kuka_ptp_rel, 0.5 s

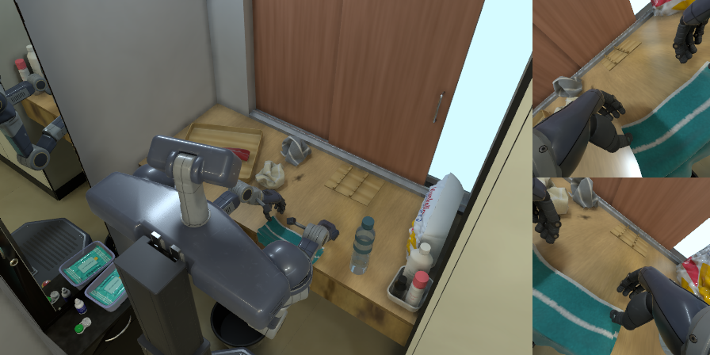R joints -58 17 50 85 -9 -54 4, 528 -58 832, 6 12 -99, 99 8 7, 36, tips 15 21 124, 21 72 125, 4 73 126, -13 73 122, -28 75 110. L joints 23 12 -29 87 16 -56 -7, 530 143 833, 5 -12 -99, -98 20 -7, 39, tips 15 -20 125, 21 -74 125, 4 -74 125, -13 -74 122, -27 -76 110. Torso joints 652. Base. Camera -410 -548 2235, 55 43 -72, 60 -80 -1

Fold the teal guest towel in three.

R: PTP_REL {A1 -3.85, A2 -5.13, A3 -0.64, A4 5.18, A5 -0.19, A6 3.22, A7 4.80}
R: GRIP(49.9)
L: PTP_REL {A1 1.60, A2 -4.52, A3 0.76, A4 5.22, A5 0.82, A6 3.33, A7 -3.66}
L: GRIP(49.8)
